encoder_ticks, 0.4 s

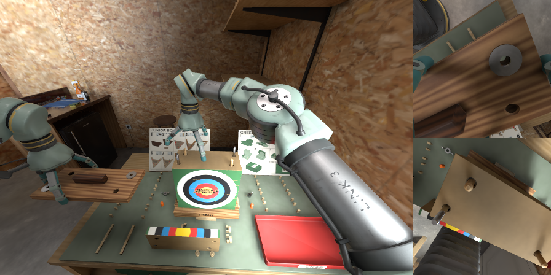R joints 113 -11 -112 43 -90 109 -75, 572 82 388, -1 0 -100, 0 -100 0, 142, tips 0 -101 133, 87 51 134, -87 51 134. L joints 124 75 -113 102 -121 121 74, 413 475 341, 0 0 -100, 0 100 0, 135, tips 0 80 146, 64 -35 148, -65 -36 147. Torso joints 496. Base. Camera 117 8 714, 85 3 -53, 4 -100 0
3337,1919,774,2538,1019,3292,1191,142,0,-101,133,87,51,134,-87,51,134,3458,2904,758,3206,666,3422,2892,135,0,80,146,64,-35,148,-65,-36,147,496,0,0,2048

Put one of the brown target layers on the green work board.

3312,1936,781,2586,1012,3246,1241,142,0,-91,140,72,42,143,-72,42,143,3417,2928,760,3220,673,3370,2912,120,0,73,148,12,-24,146,-12,-24,146,496,0,0,2048
